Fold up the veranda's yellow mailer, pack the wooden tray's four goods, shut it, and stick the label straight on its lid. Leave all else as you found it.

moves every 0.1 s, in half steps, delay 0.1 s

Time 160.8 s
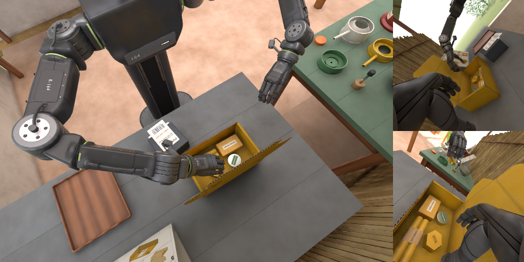C567 R496663286510599501597490523062t512502604i517576606m503577606r489577602l477578590e403605294 L552652346495591460563535570062t512498604i518423605m503423605r489423602l477421590e565611450

R393478474507520462500 L424430418444472519500t500507500i500494500m500494500r500494500l500496498
R408480478505524462500 L430434412443474529500t500502500i500498500m500498500r500498500l500499499
R428482480505528462500 L434440409445476539500t500506500i500494500m500494500r500494500l500495498
R446482481507532464500t500499500i500501500r501501500l500501500 L438448405445478545500t500502500i500498500m500498500r500498500l500498499
R466482483511534464500 L444456401445478551500t500504499i500496499m500495500r500495500l500496498
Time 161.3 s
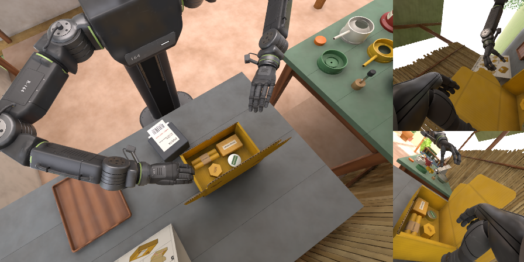C567 R477658280539592500592461506062t513502604i517576606m504577606r489577602l477578590e372612300 L537637326492567426540570560078t512506604i518415605m503416605r489416602l476416588e566615445

R480480484515538462500t500497500i500503500m500503500r500503500l500502499 L452462399447478555500m500497500l500498499
R488482484519542460500 L460466391455480543500t500504499i500497499m500496500r500496500l500497499
R490482484523546460500t500497500i500503500r500503500l499503499 L467470383465482529500t500501500i500499500m500499500r500499500l500499500
R492484484529550459500t500497500i500503500m500503500r500503500l499504498 L471474373476484515500t500502500i500498500m500498500r500498500l500499499
R494486482537554455500t500497500i500503500r500503500l499504498e486524514 L477478373482488510500
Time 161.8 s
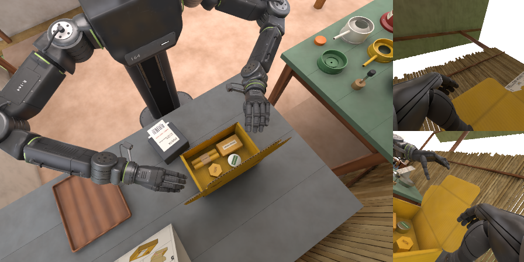C567 R474653276562578496575439473069t512499604i517580606m504580606r489580602l477580590e361616306 L528628301488536408507593535081t512509604i518412604m503412605r489411602l477413586e565634422

R496488480543556451500t500496500i500504500m500504500r500504500l500504498e492534512 L484486410488492506500
R498490480549558447500e502542508
R500494480553560443500t500496500i500503500m500504500r500504500l499505497
R502496478557562437500m500503499r500503500
R505502474560562431500t500497499i500502499m500504499r500503500l499505498
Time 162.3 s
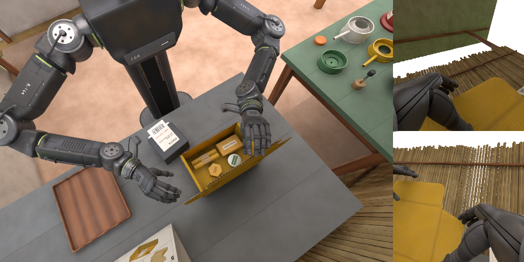C567 R474650271584552487528437427081t512493604i518586605m504585606r489586602l477583588e360623308 L526625287491529405503596529081t512510603i518411604m503411605r489410602l476412585e559640404

R509506474558562427500i500503499r500503500
R512508480552556429500i500503499r500502500
R516506486545550435500
R520506488541544439500t501499500m500501501
R528504487537540443500
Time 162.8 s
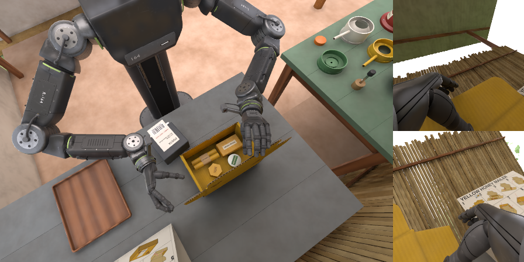C567 R476649265592516463468474409081t512491603i517587605m504589605r489589602l476587586e370637307 L526626287491529405502596529081t512510603i518411604m503411605r489410602l476412585e559640404

R555504475527532455500t500499500i500502499m500501500r500501500l500501500e600578512
R579500468517524470500e614582520
R567502473510516484500e592562520
R536502487504508494500
R512500498
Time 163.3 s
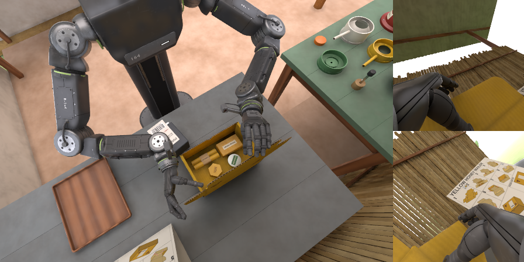C567 R488650259585501447447500415081t513490603i517586605m504590605r489590602l476587586e389652310 L526626287491529405502596529081t512510603i518411604m503411605r489410602l476412585e559640404

hold
hold
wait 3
L500500504
hold
hold
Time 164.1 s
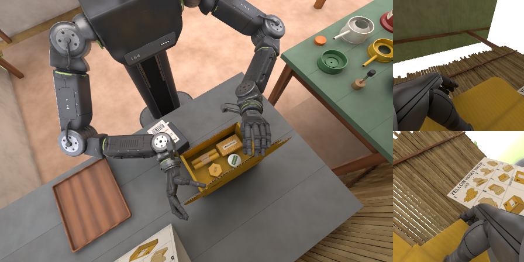C567 R489650259585500447447500415081t513490603i517586605m504590605r489590602l477587586e392653310 L526626287491529405502596529081t512510603i518411604m503411605r489410602l476412585e559640404

hold
hold
L502518494
L502536492
L486538518
L469530551
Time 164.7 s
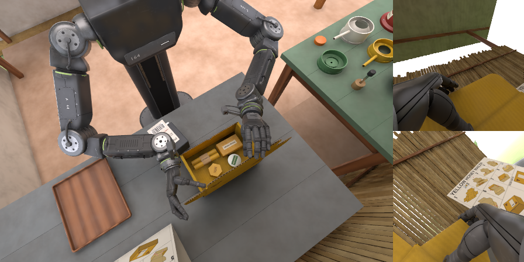C567 R489650259585500447447500415081t513490603i517586605m504590605r489590602l477587586e392653310 L527629286491529405502596529081t512510603i518411604m503411605r489410602l476412585e558642404

L458532573
L460548571l499498499
L469570551504500500500m501505501l499498499
L481588530510500500500i499501500m501508502r501504501
Rt502502501 L494600514526502501500m501513504r500508503l499505503
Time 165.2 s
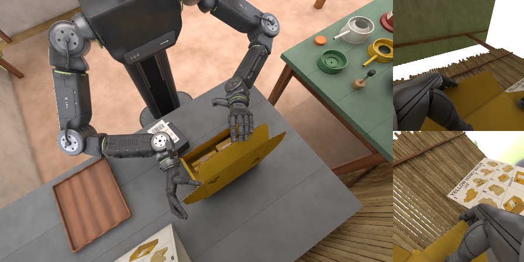C567 R488649259585500447447500415081t512489603i517586605m504590605r489590602l477587586e391653310 L519637299492529405504596529081t512510603i518409603m503401602r489403600l477405581e558646413

Rt501501500 L502596504540502499500i499502501m501514504r500509503l498505504
L508582496550500497500m501513503r500507502l500505504
L514570488550500495500i499497499m500511502
L521556474538500497500i500498499m500508501r500504501l501501501
L523540468524500499500m500505500
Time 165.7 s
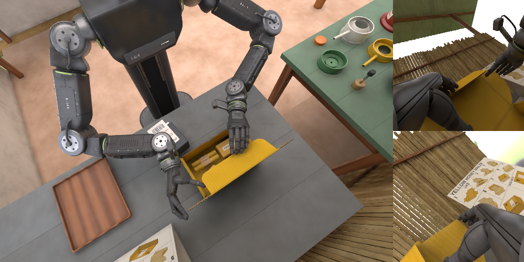C567 R489650259585500447447500415081t513490603i517586605m504590605r489590602l476587586e392653310 L520656299493555417505584555081t512510603i517412604m504413606r489412602l476413586e560644414

L517524476514500498500m500503500
Rt502498500 L506514494m499502500r500503501
Rt503497500 L491516536m499500500
Rt503497499 L482522574500498504500m500495499
Rt501498500 L488516590496494516500m500494499r499504501
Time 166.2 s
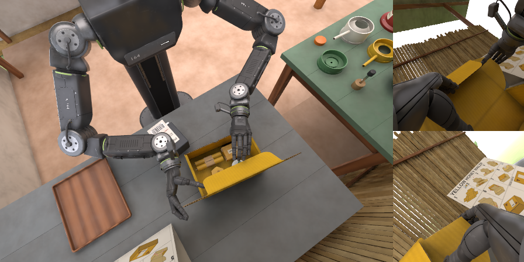C567 R489650259585500447447500415081t513489603i517586605m504590605r489590602l476587586e392653310 L522662299493562422506579561081t512510603i517414605m503416606r490411602l477413586e561641412

Rt500501500 L500502586489488532500r499499500
L516490572485480550500r500497499
L529484561481476562500r500497499
L539480551476472570500
L547478543476472572500
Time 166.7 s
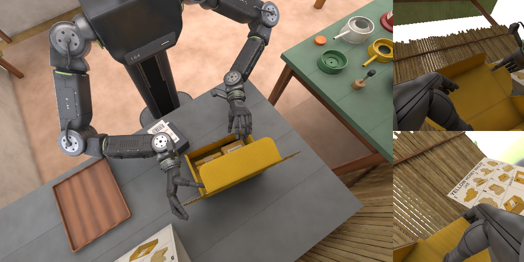C567 R489650259585500447447500415081t513490603i517586605m504590605r489590602l476587586e392653310 L524661315486552416474580553081t512510603i517414605m503411605r490410602l477413586e560645428

L557476533474470573500
L568472523474470571500
L586468512474470571500
L602466500476470572500
L608466486476470572500
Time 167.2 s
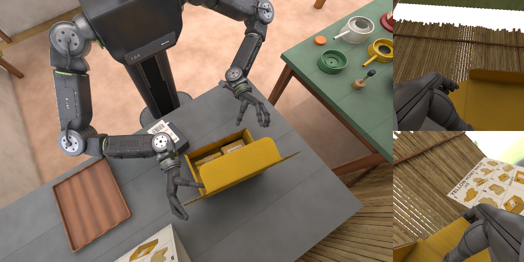C567 R489650259585500447447500415081t513490603i517586605m504590605r489590602l476587586e392653310 L539655320483527405426560530081t512510603i517414605m503411605r490410602l477413586e557647436

L603470474476470574500
L581478460476468574500
L557488445476470570500e478544429
L532494417481474558500e468550397
L514498396487480544500
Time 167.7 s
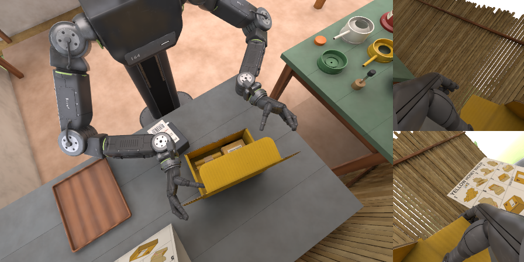C567 R489650259585500447447500415081t513490603i517586605m504590605r489590602l476587586e392653310 L558650312496505400401515505081t512510603i517414605m503411605r490410602l477413586e555652430

L502498416491488526500
L497496454
L498496488
hold
hold
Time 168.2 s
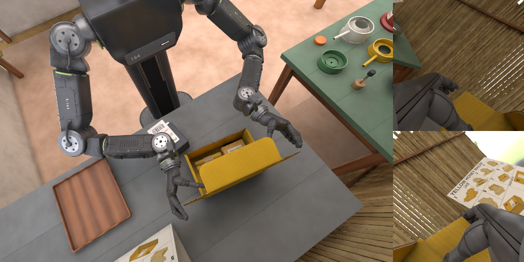C567 R489650259585500447447500415081t513490603i517587605m504590605r489590602l476587586e392654310 L559650299502500400400500498081t512510603i517414605m503411605r490410602l477413586e550658414

R494500498500514500500e518518512 L518500480500512500500
R490500498500526500500e534532521 L531500463500524500500
R492500500500524500500e532530521 L527498453500522500500
R500502500e524518513 L509500454
R514500498500510498500e536518515 L487498458500500500500
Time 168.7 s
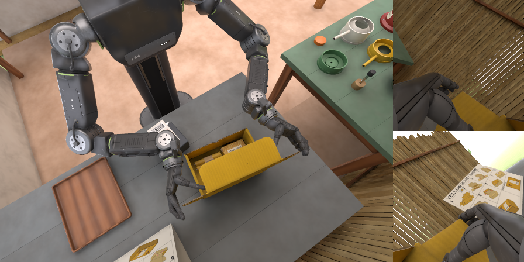C567 R488650258578500437437500422081t513490603i517587605m504590605r489590602l476587586e395657313 L563650293492500400400500508081t512510603i517414605m503411605r490410602l477413586e551655412

R526500501500514498500e556526521 L477498463500490500500
R524500507500522500500e567534533 L476500481500478500500
R516500516500528500500e565538541 L478500500500472500500
R501500528500524500500e549538545 L476500517500476500500i500497499
R497500538e531538547 L471500527500486500500i500498499
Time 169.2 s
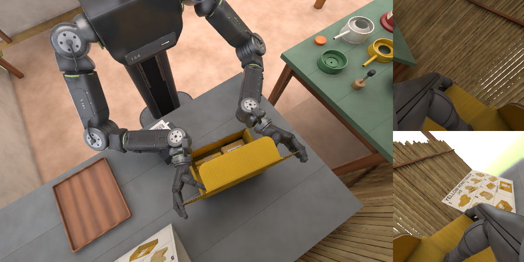C567 R491650258569500427427500431081t513490603i517590604m504590605r489590602l476587586e406663318 L560650288504500400400500496081t512510603i517411604m503411605r490410602l477413586e547658403

R495502552e513538550 L465500537
R497504560500498500500e503540554 L459502543500502500500
R505504566500488500500i500496502l500501499e493538554 L449502543500512500500i500504501
R513502566500478498500i500495502e487534552 L443504537500522500500
R523500563498470498500i500495502e483528548 L439502527500532500500i500504502
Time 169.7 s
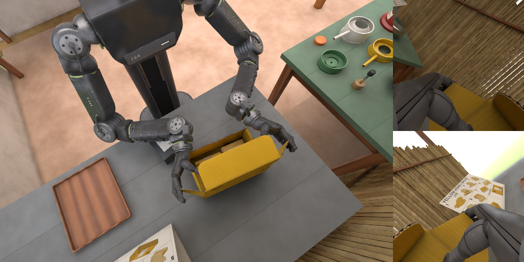C567 R490650270569501427427500431081t513490603i518592603m504590605r489590602l477587586e408671329 L552650296504500400400500496081t512510603i518409603m503411605r490410602l477413586e546661408

R529500557498462498500i500495502e477522538 L438500519500540500500i500503501
R527500551498452500500l499502499e456510515 L444498517498550500500
R517498544500440500500i499497501l498503498 L454498519498558500500
R505498536500432500500l499502499 L470498519500568500500
R497498524500426498500t499503501m500497500r500497500l500499501e387448438 L484498516500574500500t500498501i500505501m500501500r500503500l500501501
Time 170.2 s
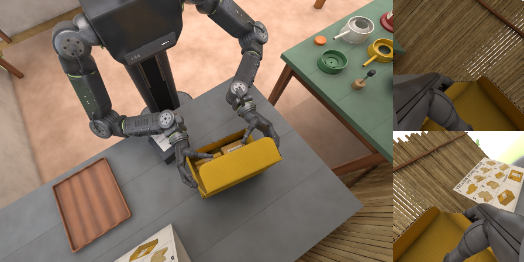C567 R496650281589501454454500411081t513490603i518589604m504590605r489590602l476588586e401675334 L540650300471500404404500529081t512510603i518411604m503410605r490410602l477413586e551657418

R476498497500424502500t500506502i500496501m500497500r500493500l500496502e372416419 L520496512502578496500t500496501i500507502r500508500l500504502
R455498469500424506500t500509503i500495502m500496501e364382409 L552496511504576494500t500492502i500508502m500504501l500505502
R439496453500430508500t500509502i500495502m500496501e374366417 L576496510508568494500t500491502i500508502m500504501r500503500l500502501e516476498
R433494445500440508500t500509502i500494502m500496501r500497500l500498501e399372436 L582498510508560494500t501492502i500507501m500504500r500503500l500502501e505492474
R433496447500452506500t500508501i500494501m500497500e429402462 L580502510506548496500t501493502i500506501m500504500
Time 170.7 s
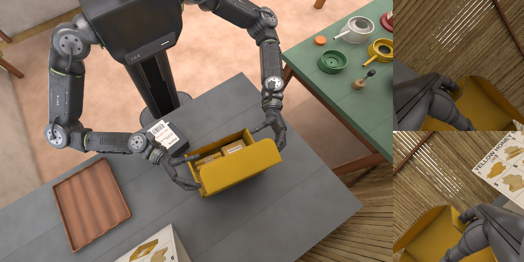C567 R490650280600503506506499400074t513499606i518585606m504587606r489583602l476584588e375657319 L546649303426503433433501574074t512502605i517418606m503414606r490417602l477417588e558647424

R437498449500462504500t500504501i500497501 L574500508502538498500t500498500i500502500m500502500r500504500l500503502
R445500455500472502500t500501500 L566500505500528498500t500498500i500502500m500502500r500503500
R457500457500480502500t500502500i500499500m500498500r500499500l500499501 L554498499500522498500t500498500i500502500l500502501
R477500455500488502500t500494498i500500499m500496500r500495500l500493503 L540498489t500505498i500500499m500504500r500504500l500502501
R497500454500494500500t500499498i500495499m500490500r500492500e522506488 L527500475500506500500t500500498i500503499m500509500r500505500l500505502
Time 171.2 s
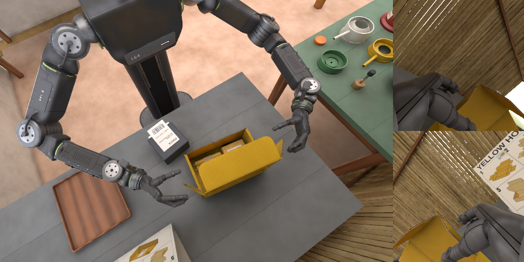C567 R478649270595505530530500405063t513506607i517579607m504583605r489581602l477582589e364644314 L561649304411505454454500589064t513497606i517424606m503417605r490422602l477421590e558646414

R517500450t500501498i500494499m500488500r500490500l500491502e542516485 L519502454t500496498i500507499m500512500r500505500
R529500449t500506499i500492499m500490500r500495500l500495501e552520483 L517500442t500492500i500503500m500510500r500505500l500505501
R525500463t500501499i500498499r500496500l500497500e542512485 L511500454t500496500i500504500m500505500r500504500l500504500
Rt500503500i500497500e522506492 Lt500497500m500501500
R504500496t500503500m500498500 Lt500489499i500507499m500502499r500505500l500503500
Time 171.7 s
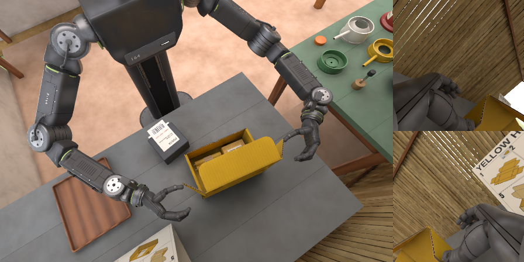C567 R482649260595505532532500405052t513507604i517572605m504570605r489571602l477571592e372646311 L565649295411505456456500590051t513493605i517429605m503430605r490429602l477428592e556644400

Rt500510499i500495500m500497499 L498498502t500492500i500504500r500501500
Rt500501500i500499500m500499500 Lt500493500i500504500m500502500r500504500l500505500
Rm500501500 Lt500505500i500497500m500499500r500498500l500498500
R498500502
L498498500t499506500m500499500
